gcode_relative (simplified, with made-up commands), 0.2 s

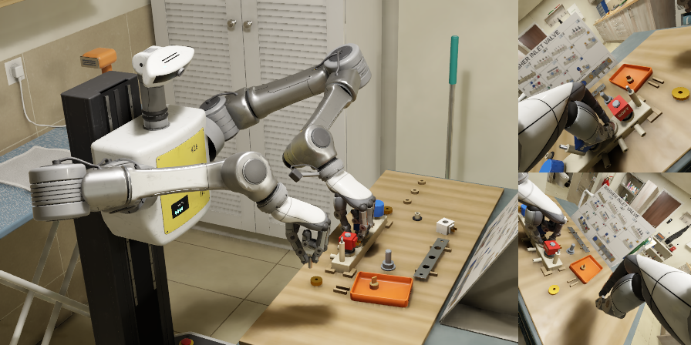R 599 -262 140, 3 2 -100, 89 45 4, 0, tips 17 39 134, 18 58 135, 7 48 68, -11 46 60. L 597 -22 62, 5 0 -100, -99 14 -5, 2, tips 16 -37 135, 17 -61 135, 7 -48 73, -11 -44 65. Base. Camera 1184 -1477 954, -45 79 -42, 88 47 -6

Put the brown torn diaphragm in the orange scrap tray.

T2 G91 G1 X-0.5 Y-0.1 Z17.1 A0.0 B0.0 C0.0 S0.0
T2 M100 (middle) 0.0 -0.1 -1.7
